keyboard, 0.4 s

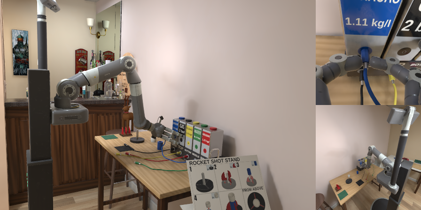R 127 480 1706, 83 42 37, 43 -7 -90, 11, tips 0 -22 158, 30 95 176, 0 12 161, -30 95 177. Base. Camera 622, 1 15 99, 100 -5 0

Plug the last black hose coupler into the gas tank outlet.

> a53 r44 w8 k4 q7 j6 z32 thumb 0 -10 1 index 0 25 -15 middle 0 17 -1 ring 0 22 -14
